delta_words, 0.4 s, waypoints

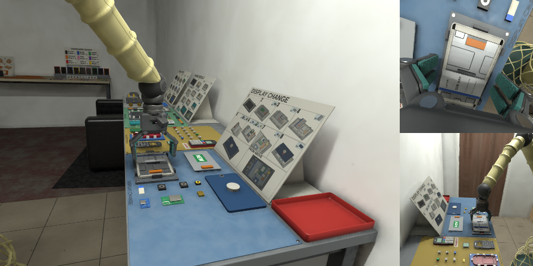R -136 312 742, 3 100 -6, -95 1 -30, 112. Base. Camera 354, 2 29 96, 100 -5 0

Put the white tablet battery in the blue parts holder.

R left 13 down 11 away 35 tipaway 3 tipleft 1 B500500500
